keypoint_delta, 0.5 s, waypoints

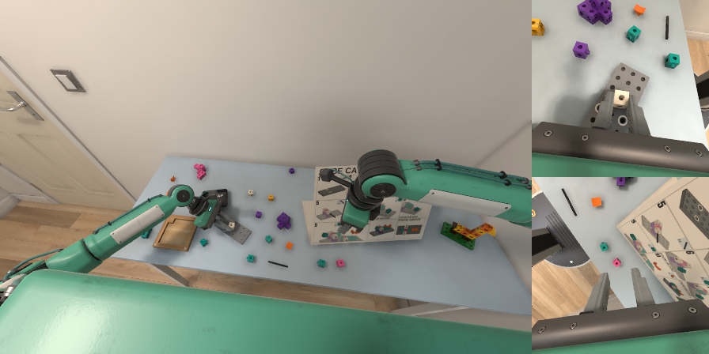R 214 483 238, 0 100 1, 44 0 90, 32. L -137 668 323, 68 72 -15, -22 0 -98, 19. Base. Head 6 50. Camera 1488, 0 77 64, 100 0 0

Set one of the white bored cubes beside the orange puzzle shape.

R500500500 L480475501502504527498499489
